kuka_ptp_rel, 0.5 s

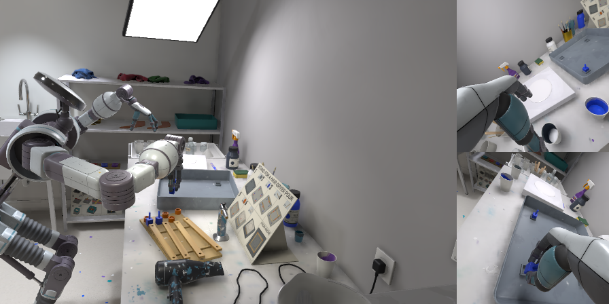R joints 121 53 -78 114 93 -74 -4, 669 -142 889, -10 -19 -98, 42 88 -21, 18, tips 21 39 153, 30 78 154, 5 78 155. L joints 46 78 25 124 85 -92 21, 564 464 1046, 0 1 -100, -99 17 0, 119, tips 21 14 152, 30 -130 154, 6 -130 154. Torso joints 277. Base. Camera 422 -1787 1560, 29 92 -27, 96 -28 8

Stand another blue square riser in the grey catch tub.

R: PTP_REL {A1 -1.57, A2 -0.25, A3 -1.18, A4 -0.03, A5 -1.95, A6 1.83, A7 -0.01}
R: GRIP(3.6)
L: PTP_REL {A1 0.09, A2 0.07, A3 0.07, A4 -0.12, A5 0.13, A6 -0.03, A7 -0.06}
SET_torso({t1 -1.4})
